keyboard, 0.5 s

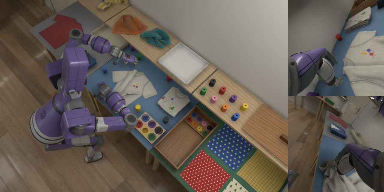R -308 1584 873, -4 100 1, -36 -2 93, 0, tips 16 43 122, 20 59 125, 4 58 125, -12 52 122. L -89 1528 1091, 4 99 14, -100 4 -2, 50, tips 15 -14 124, 21 -79 125, 4 -79 125, -13 -80 122. Base. Camera 2353, 1 88 47, 100 -1 0

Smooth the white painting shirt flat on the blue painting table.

R> a11 f18 w10 q1 l2 L> a16 f9 w5 k4 q3 j1
